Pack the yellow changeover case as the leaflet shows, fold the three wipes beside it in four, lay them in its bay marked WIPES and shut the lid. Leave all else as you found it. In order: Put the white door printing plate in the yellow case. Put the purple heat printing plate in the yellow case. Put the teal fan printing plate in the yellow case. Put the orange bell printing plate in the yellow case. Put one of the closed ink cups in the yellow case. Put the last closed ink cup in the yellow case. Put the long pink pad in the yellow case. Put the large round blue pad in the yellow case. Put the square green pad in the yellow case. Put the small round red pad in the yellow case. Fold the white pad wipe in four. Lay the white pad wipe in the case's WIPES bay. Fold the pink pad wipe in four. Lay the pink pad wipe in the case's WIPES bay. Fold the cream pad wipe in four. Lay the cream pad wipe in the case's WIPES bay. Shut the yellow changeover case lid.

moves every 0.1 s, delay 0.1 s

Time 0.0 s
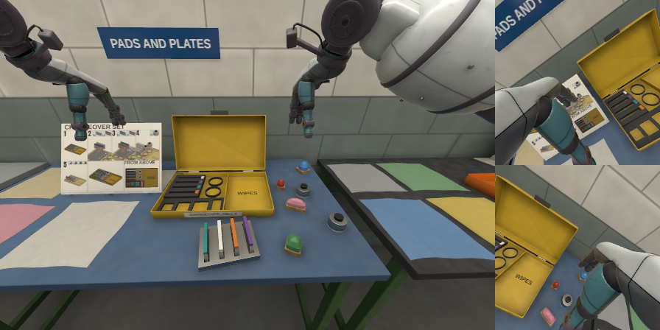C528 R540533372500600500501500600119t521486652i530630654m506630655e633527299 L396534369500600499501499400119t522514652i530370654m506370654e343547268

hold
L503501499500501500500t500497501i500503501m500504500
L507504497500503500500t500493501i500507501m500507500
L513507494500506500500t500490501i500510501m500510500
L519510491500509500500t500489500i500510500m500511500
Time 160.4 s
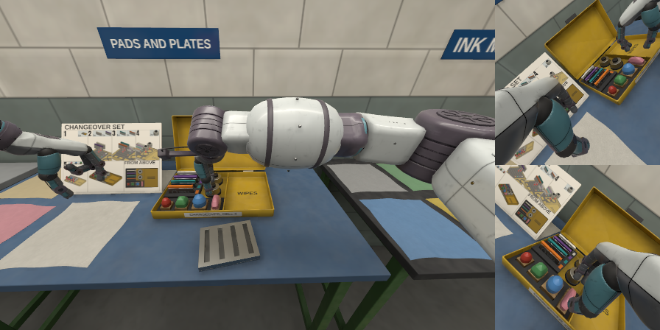C528 R470581365499600505472495596039t521528653i530588655m506587655e591530324 L383570350501600500466501406039t521483653i521401655m508446593e329545225

R538493498498494500500e539498483
R538496497498494499500e539501482
R537494498499494499500e537500481
R537495497499493500500e537502479
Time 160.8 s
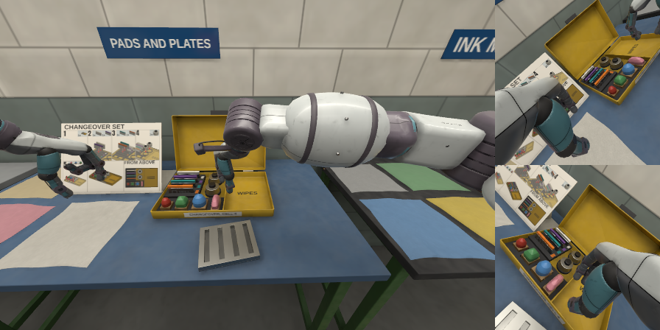C528 R488578364500600503462497593039t521528653i530588655m506587655e612530315 L383570350500600501466501406039t521483653i521401655m508446593e329545225

R537495497498493500500e536501478
R537494498498494500500
R535495499498495500500
R530495499499495500500
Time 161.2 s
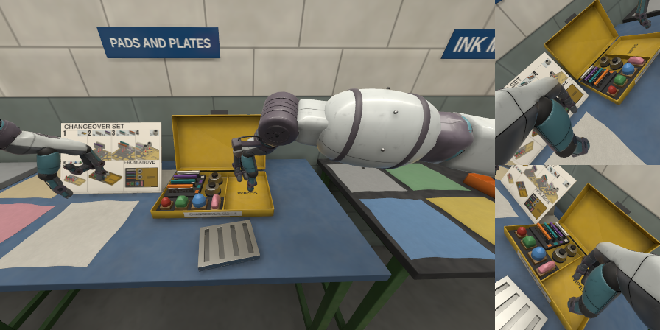C528 R504576363499600501454499589039t521528653i530588655m506587655e626531305 L383569350500600500466501406039t521483653i521401655m508446593e329545225

R523497498499496499500
R515498499499497499500
R507498500
R502500500
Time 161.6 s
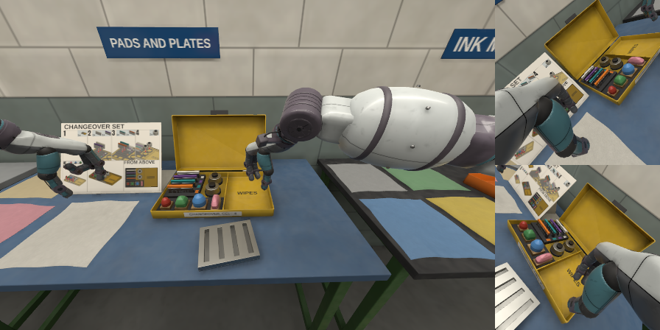C528 R511575363500600500450500586039t521528653i530588655m506587655e632532301 L383569350500600500466501406039t521483653i521401655m508446593e329545225

hold
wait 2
B500501500
B499504500
B498506500
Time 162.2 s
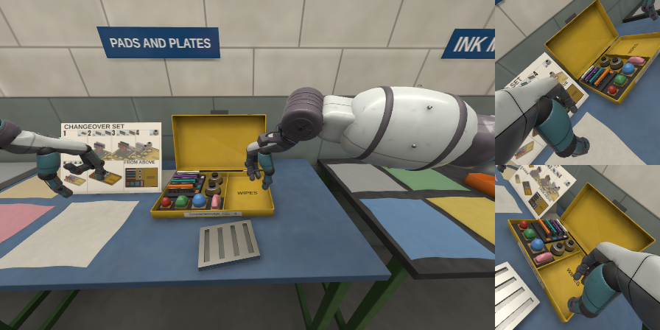C528 R511575362500600500450500586039t521528653i530588655m506587655e632532301 L383569350500600500466500406039t521483653i521401655m508446593e329545225

B498509500
B498512500
B497515500
B496517500
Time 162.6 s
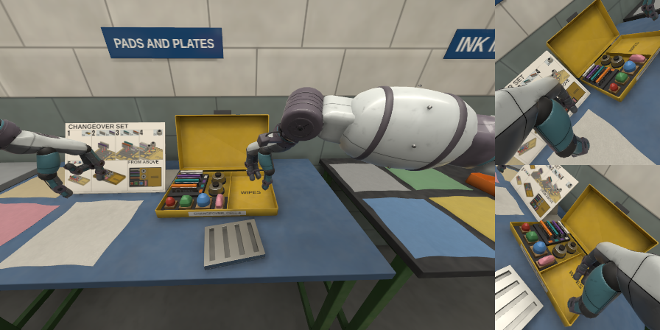C528 R511575362500600500450500586039t521528653i530588655m506587655e632532301 L383569350500600500466500406039t521483653i521401655m508446593e329545225

B496519500
B496521500
B495523500
B494525500
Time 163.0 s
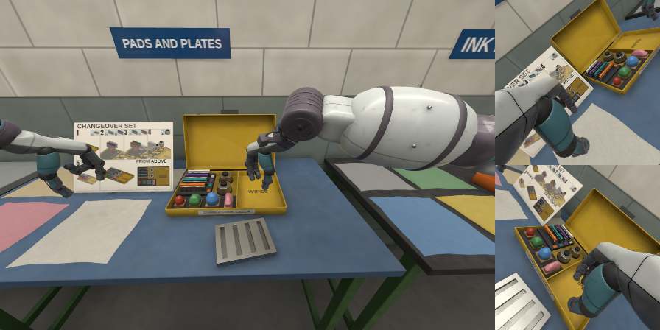C528 R511575362500600500450500586039t521528653i530588655m506587655e632532301 L383569350500600500466500406039t521483653i521401655m508446593e329545225

B494528500
B493530500
B493532500
B493533500
